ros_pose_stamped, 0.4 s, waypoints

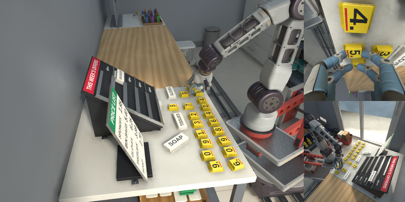R 553 -225 30, -14 -45 -88, 95 -30 0, 31, tips 18 -24 146, 18 23 146, -18 13 143, -18 -12 143. Base. Camera 1222 575 629, -38 -75 -55, -88 47 -4
pose: {position: {x: 0.5529, y: -0.2247, z: 0.0298}, orientation: {x: 0.782, y: 0.574, z: -0.195, w: 0.144}}
gripper: {position: 0.0309}
thumb: {thumb_x: 0.0184, thumb_y: -0.0239, thumb_z: 0.1460}
index: {index_x: 0.0184, index_y: 0.0230, index_z: 0.1457}
middle: {middle_x: -0.0184, middle_y: 0.0132, middle_z: 0.1428}
ring: {ring_x: -0.0184, ring_y: -0.0122, ring_z: 0.1426}
base: {forward: 0.0000, left: 0.0000, turn_left: 0.000}

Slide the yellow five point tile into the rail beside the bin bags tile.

pose: {position: {x: 0.5544, y: -0.2248, z: 0.0387}, orientation: {x: 0.782, y: 0.574, z: -0.195, w: 0.144}}
gripper: {position: 0.0159}
thumb: {thumb_x: 0.0184, thumb_y: -0.0099, thumb_z: 0.1422}
index: {index_x: 0.0184, index_y: 0.0081, index_z: 0.1409}
middle: {middle_x: -0.0184, middle_y: 0.0075, middle_z: 0.1409}
ring: {ring_x: -0.0184, ring_y: -0.0066, ring_z: 0.1407}
base: {forward: -0.0001, left: -0.0001, turn_left: 0.000}
